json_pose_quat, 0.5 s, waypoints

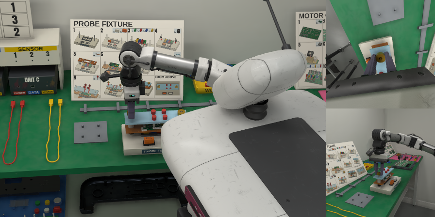R 725 100 117, 0 0 -100, 97 -25 0, 24. Camera -642 568 1205, 74 -32 -60, -37 -93 3
{"arm": {"position": [0.725, 0.100, 0.117], "rotation": [0.000, -0.791, -0.612, 0.000], "gripper": 0.024}}

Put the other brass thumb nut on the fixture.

{"arm": {"position": [0.725, 0.101, 0.113], "gripper": 0.018}}
